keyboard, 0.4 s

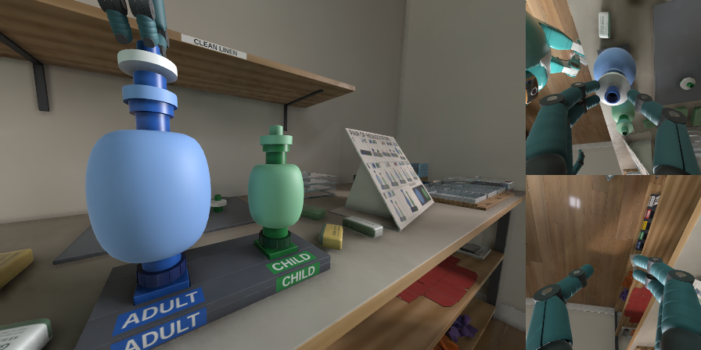R 413 57 148, 0 100 0, -67 0 75, 56, tips 0 -37 146, 12 36 147, -12 36 147. L -130 -123 211, 1 100 -4, -25 4 97, 38, tips 0 28 145, 12 -27 146, -12 -27 146. Base. Camera 184, 0 11 99, 100 0 0

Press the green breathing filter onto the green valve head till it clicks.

L> a17 r25 w26
